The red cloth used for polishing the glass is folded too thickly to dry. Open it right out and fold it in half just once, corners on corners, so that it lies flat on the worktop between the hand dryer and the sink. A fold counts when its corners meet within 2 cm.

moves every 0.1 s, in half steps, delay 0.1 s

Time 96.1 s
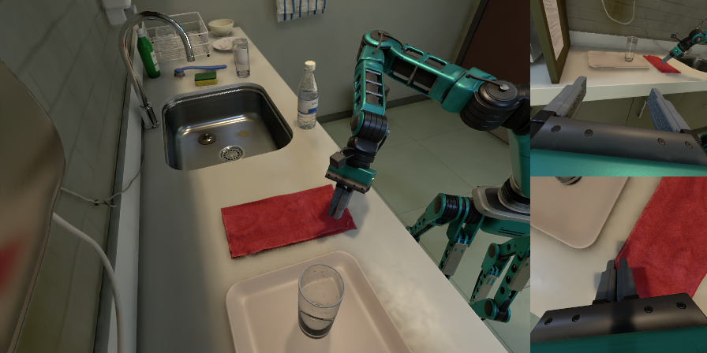C544 R534635359470585456417499556001e569574453 L673603284401511499499505600094e774635326

hold
R500502500
R498502501500500500500
hold
hold
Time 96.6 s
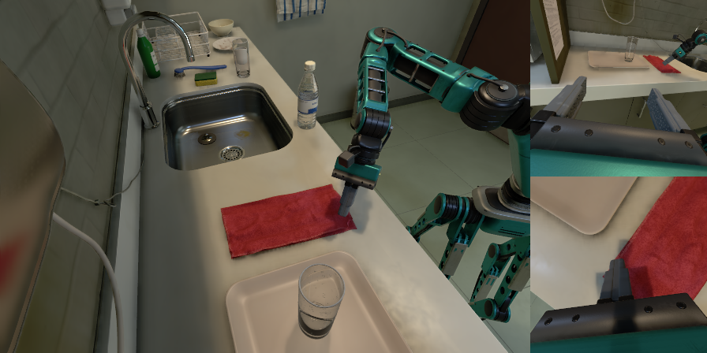C544 R538635360474585454413500550000e572574455 L673603284401511499499505600094e774635326

hold
R496516505
R494534509499498498500
R495534506
R498526501499500498500
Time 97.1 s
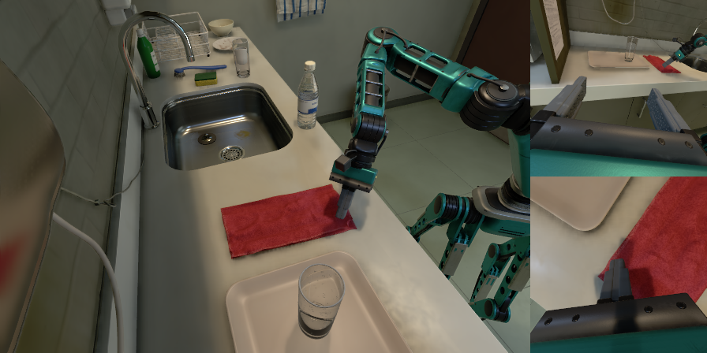C544 R537640361475585454413501549000e572574455 L673603284401511499499505600094e774635326

R500524500
R501524502
hold
R502504499500500500510
R505502497
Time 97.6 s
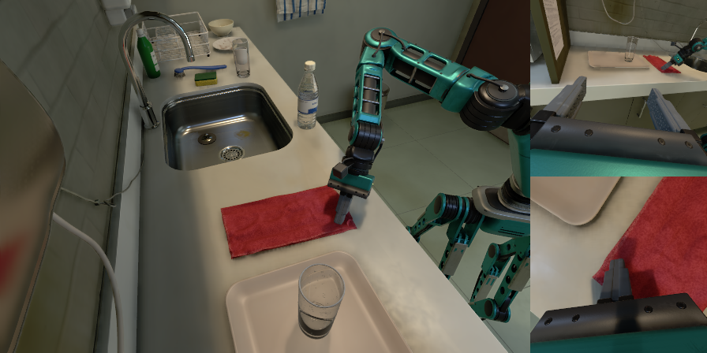C544 R537645362475585453413502549000e570574454 L673603284401511499499505600094e774635326

R508502494502500499520
R508502494
R508502494500500500517
R509502496500500500500
R511502495502500499512
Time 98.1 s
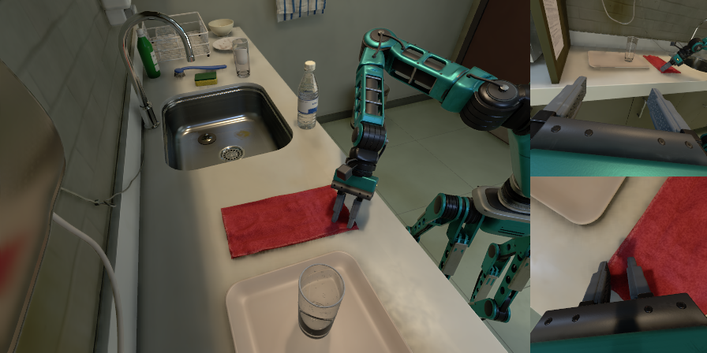C544 R539645360475585453413502549029e570574453 L673603284401511499499505600094e774635326

R510502493
R510502493
hold
R503498498
R502478499501500502500
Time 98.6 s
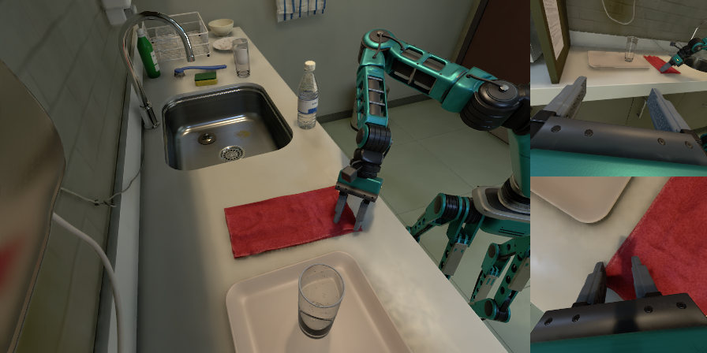C544 R541645359476585454413502549040e569574453 L673603284401511499499505600094e774635326

R500456500e511502512
R500448500501500502500
R500454500501500502500
R500474500
hold
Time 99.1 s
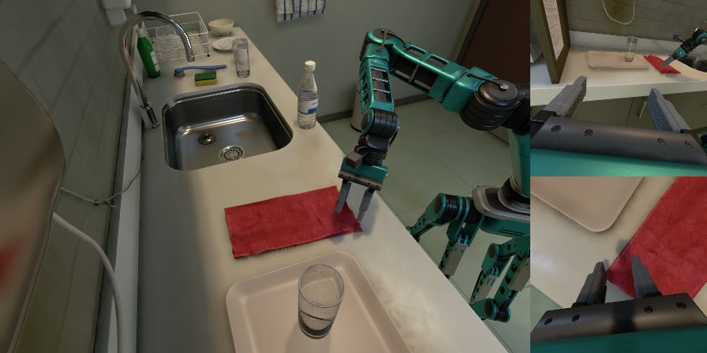C544 R542634359474586455413500549040e571574454 L673603284401511499499505600094e774635326

hold
hold
R498522501501500502500
R500542503
R501542502500500503500
R504530499
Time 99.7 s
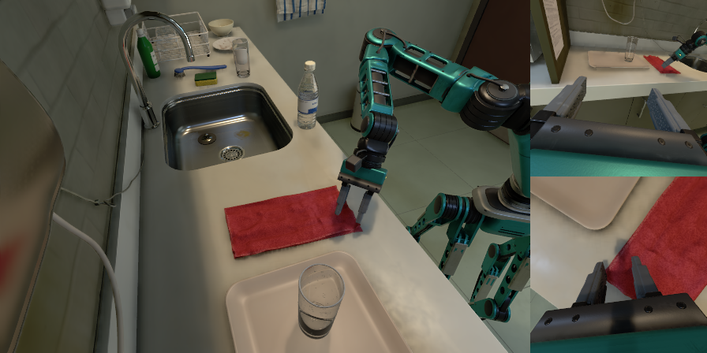C544 R541638359474586456413499549040e570574454 L673603284401511499499505600094e774635326

R507524495
R508520494
R510514493
R510504493
R507486495500500497500
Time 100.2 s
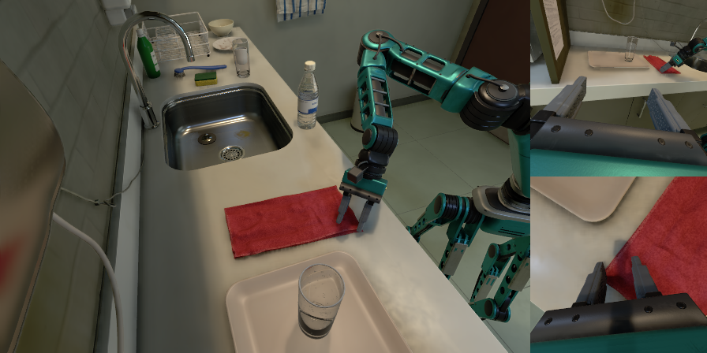C544 R543645358473585455413498549040e568575452 L673603284401511499499505600094e774635326

R503468498500500497506
R508452497499506498500
R513446494499512498510
R511450492502514499500
R510460493502512499500e493508497
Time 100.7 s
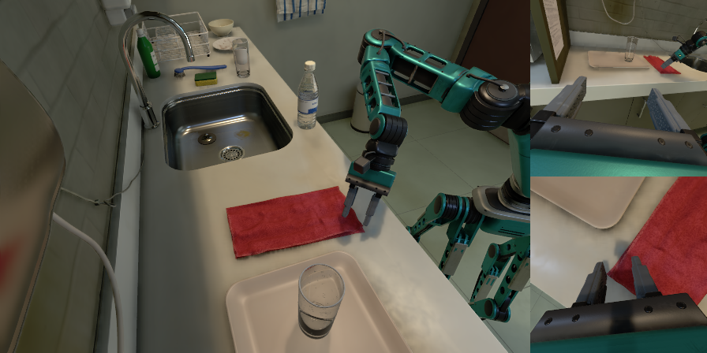C544 R546635357472585456415500553040e569574453 L673603284401511499499505600094e774635326

R507476495
hold
R500500500
hold
hold
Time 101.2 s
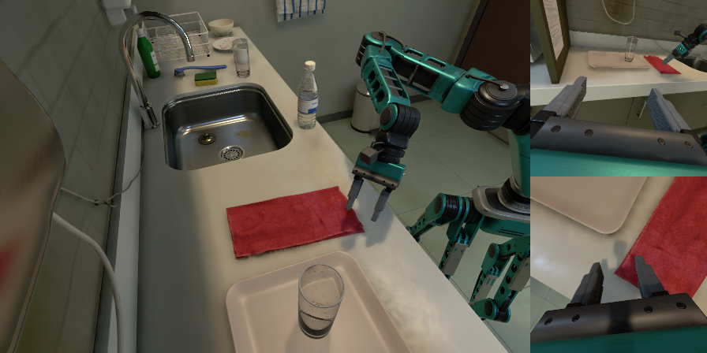C544 R547630356471586458418500558050e568575452 L673603284401511499499505600094e774635326

hold
R494478509500510500506
R489454520500520500516
R487440526498524501500
R483434529498528501525
R482430530500530500500
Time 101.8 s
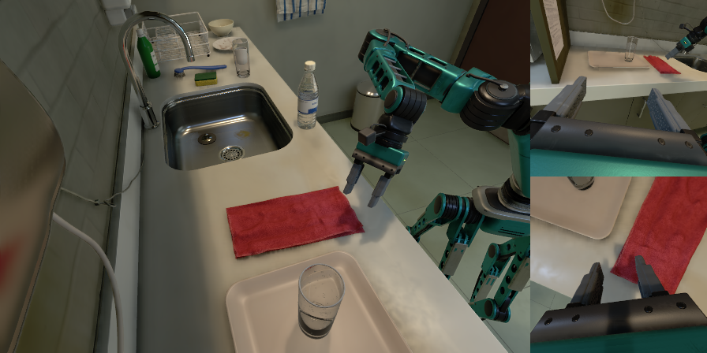C544 R545620361464585462428500569050e571574454 L673603284401511499499505600094e774635326

R481432528500528500530e500500500
R483444524500524500500
R488458518500518500500
R494476509501510502500
R500492503
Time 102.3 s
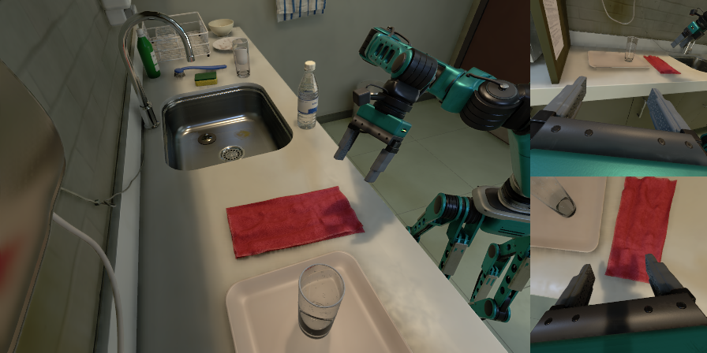C544 R540604367457585471445500583080e571573455 L673603284401511499499505600094e774635326

hold
hold
hold
hold
hold
